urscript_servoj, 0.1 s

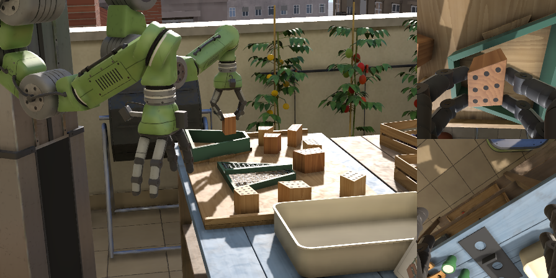R joints 6 -46 94 69 109 161 13, 397 -230 229, 0 0 -100, 0 100 0, 126, tips 18 -74 147, 18 74 147, -18 74 147, -18 -74 147. L joints 77 -11 64 55 52 -138 8, 174 612 145, 0 0 -100, -84 -54 0, 35, tips 18 25 146, 18 -26 147, -18 -26 146, -18 25 146. Torso joints 789. Base. Camera 950 -1197 613, -41 87 -27, 91 42 -3
servoj([0.1051, -0.7950, 1.6436, 1.1967, 1.8966, 2.8064, 0.2209]) # right
rq_move(0) # right
set_thumb([0.018, -0.074, 0.147]) # right
set_index([0.018, 0.074, 0.147]) # right
set_middle([-0.018, 0.074, 0.147]) # right
set_ring([-0.018, -0.074, 0.147]) # right
servoj([1.3490, -0.1999, 1.1237, 0.9587, 0.9132, -2.4047, 0.1405]) # left
rq_move(184) # left
set_thumb([0.018, 0.025, 0.146]) # left
set_index([0.018, -0.026, 0.147]) # left
set_middle([-0.018, -0.026, 0.146]) # left
set_ring([-0.018, 0.025, 0.146]) # left
set_torso([0.789])
set_base([0.000, 0.000, 0.0000])

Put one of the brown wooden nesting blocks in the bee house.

servoj([1.3538, -0.1861, 1.0982, 0.9516, 0.9056, -2.3835, 0.1227]) # left
rq_move(214) # left
set_thumb([0.018, 0.008, 0.140]) # left
set_index([0.018, 0.000, 0.137]) # left
set_middle([-0.018, -0.002, 0.138]) # left
set_ring([-0.018, 0.000, 0.137]) # left
